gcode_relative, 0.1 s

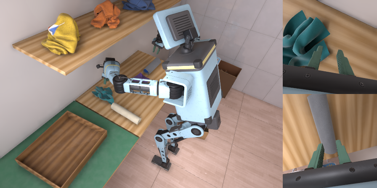R 478 -358 178, 14 0 -99, 99 1 14, 30. L 651 159 74, 17 3 -99, 16 -99 -1, 35. Base. Camera -139 1115 1149, 31 -65 -69, -85 -51 10

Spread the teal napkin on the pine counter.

T2 G91 G1 X5.9 Y6.2 Z-2.8 A0.4 B-0.6 C0.1 S35.4
